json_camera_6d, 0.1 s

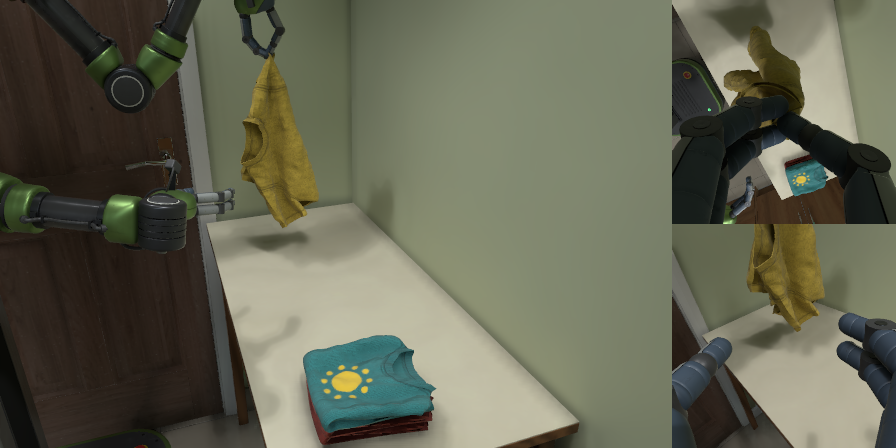R -257 -57 1048, 37 -21 91, 93 13 -34, 80, tips 0 -49 145, 12 48 146, -12 48 146. L -159 -401 1215, 21 87 45, 97 -14 -19, 0, tips 0 4 141, 12 -5 145, -12 -4 144. Base. Camera 649, -2 -92 -40
{"right": {"position": [-0.257, -0.057, 1.048], "rotation": [0.043, -0.968, -0.247, 0.930, 0.129, -0.345], "gripper": 0.080, "thumb": [0.000, -0.049, 0.145], "index": [0.012, 0.048, 0.146], "middle": [-0.012, 0.048, 0.146]}, "left": {"position": [-0.159, -0.401, 1.215], "rotation": [0.097, -0.475, 0.875, 0.972, -0.144, -0.186], "gripper": 0.000, "thumb": [0.000, 0.004, 0.141], "index": [0.012, -0.005, 0.145], "middle": [-0.012, -0.004, 0.144]}, "base": [0.000, 0.000, 0.000]}

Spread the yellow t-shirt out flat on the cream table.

{"right": {"position": [-0.257, -0.057, 1.048], "rotation": [0.043, -0.968, -0.247, 0.930, 0.129, -0.345], "gripper": 0.080, "thumb": [0.000, -0.049, 0.145], "index": [0.012, 0.048, 0.146], "middle": [-0.012, 0.048, 0.146]}, "left": {"position": [-0.159, -0.402, 1.215], "rotation": [0.097, -0.475, 0.875, 0.972, -0.144, -0.186], "gripper": 0.000, "thumb": [0.000, -0.012, 0.132], "index": [0.012, 0.009, 0.137], "middle": [-0.012, 0.009, 0.137]}, "base": [0.000, 0.000, 0.000]}
